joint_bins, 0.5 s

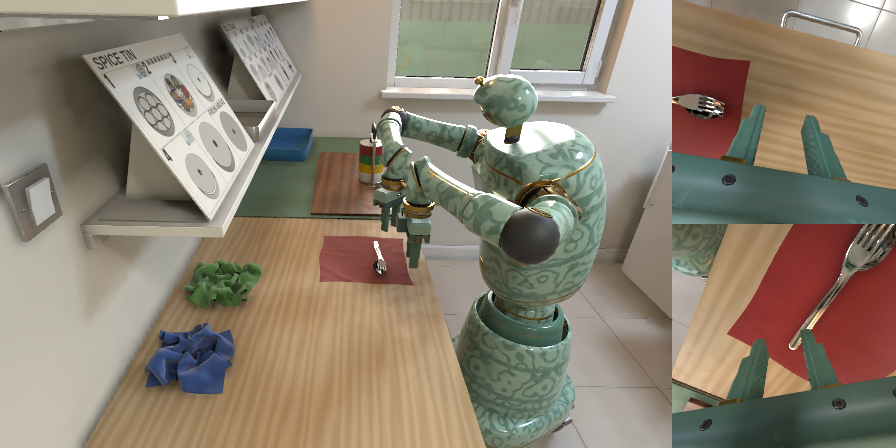R joints 122 14 -96 106 -110 101 -75, 460 -3 83, 0 0 -100, 71 71 0, 33. L joints 138 59 -106 129 142 -107 102, 433 239 123, 0 0 -100, 0 100 0, 37. Torso joints 153. Base. Camera 615 1111 676, 0 -88 -47, -100 -1 2

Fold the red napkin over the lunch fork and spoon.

132 139 122 149 131 119 73 78 113 107 128 134 106 149 143 87 128 128 128 128
